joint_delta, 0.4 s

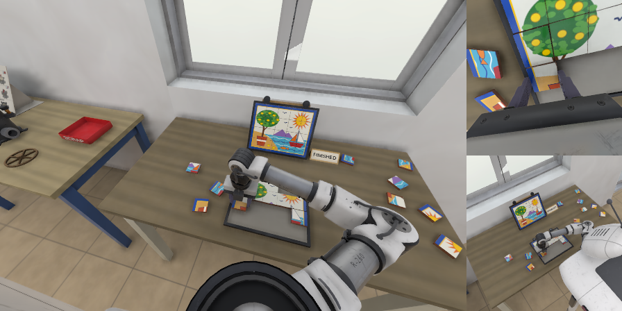R joints 52 77 -96 129 -104 94 77, 597 86 30, 0 0 -100, 0 -100 0, 54. Torso joints 641. Base. Camera 248 21 634, 68 18 -71, 26 -97 0

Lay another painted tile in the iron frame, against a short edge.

R498497493498493496501512 B500500500
